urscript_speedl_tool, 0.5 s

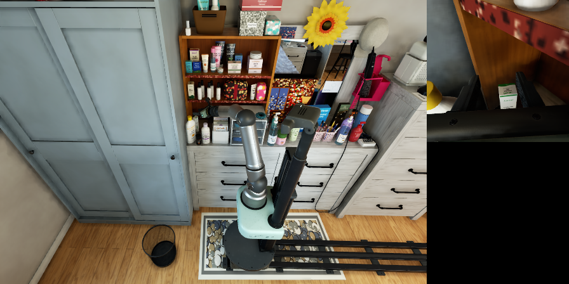R -123 844 1322, -74 38 56, 60 -1 80, 51. Base. Camera 1961, 0 65 76, 100 0 0

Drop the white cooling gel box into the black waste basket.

speedl(in_tool([-0.038, 0.025, 0.065, -0.09, 0.05, 0.03]), a=5)
rq_move(136)
set_base([0.000, 0.000, 0.000])
